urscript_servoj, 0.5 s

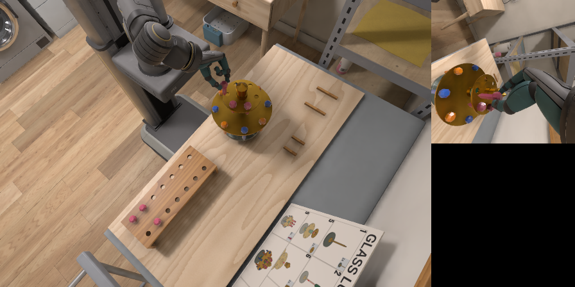R joints 30 -4 4 107 47 74 -135, 436 -39 260, 47 -3 -88, 6 100 0, 8, tips 13 24 104, 13 53 105, 5 38 53. Torso joints 524. Base. Camera 705 -328 804, -30 24 -92, 77 63 -8
servoj([0.5282, -0.0749, 0.0751, 1.8728, 0.8206, 1.2951, -2.3491])
rq_move(229)
set_thumb([0.013, 0.024, 0.104])
set_index([0.013, 0.053, 0.105])
set_middle([0.005, 0.038, 0.053])
set_torso([0.524])
set_base([0.000, 0.000, 0.0000])

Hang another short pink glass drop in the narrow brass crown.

servoj([0.5101, -0.0994, 0.0926, 1.9003, 0.8273, 1.2701, -2.3257])
rq_move(255)
set_thumb([0.014, 0.034, 0.102])
set_index([0.014, 0.045, 0.102])
